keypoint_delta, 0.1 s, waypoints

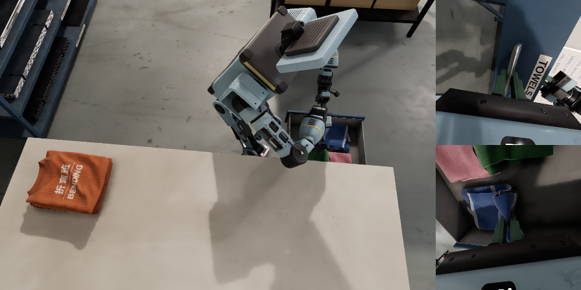R 525 1673 938, 29 96 5, -95 28 11, 9. L 568 1734 1080, -8 33 -94, -3 -94 -33, 12. Base. Camera 2418, -2 89 46, 100 3 0

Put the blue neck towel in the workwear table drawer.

R468527504499501498508499496 L501499500499507503498497499 B500500500
